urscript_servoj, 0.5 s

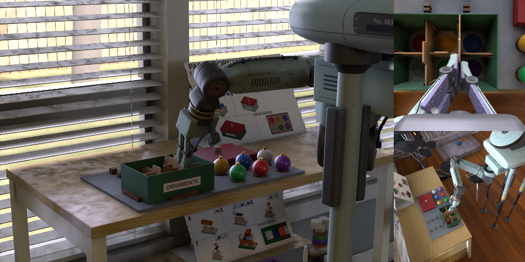R joints 53 103 -81 130 79 -82 78, 685 93 93, 45 2 -89, 3 -100 -1, 2. Torso joints 607. Base. Camera -664 948 558, 81 -54 -24, -55 -83 0
servoj([0.9198, 1.7975, -1.4130, 2.2663, 1.3843, -1.4328, 1.3698])
rq_move(250)
set_torso([0.607])
set_base([0.000, 0.000, 0.0000])

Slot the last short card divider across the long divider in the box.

servoj([0.9153, 1.7686, -1.4594, 2.2767, 1.3347, -1.4185, 1.3836])
rq_move(255)
